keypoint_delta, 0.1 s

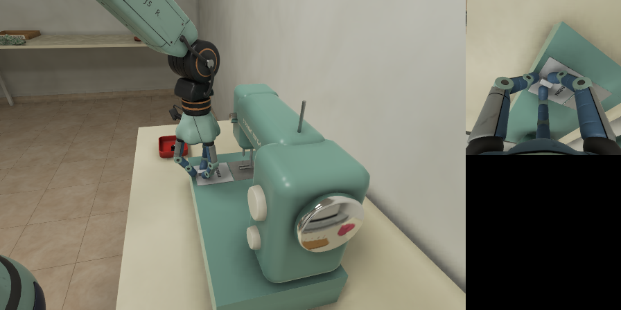R -68 358 513, 1 100 0, 97 -1 24, 17, tips 0 -16 146, 15 8 145, -15 8 145. Base. Camera 447, 1 52 85, 100 -2 0

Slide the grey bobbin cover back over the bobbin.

R499494500496500500505500502t500500500i501501501m498501501
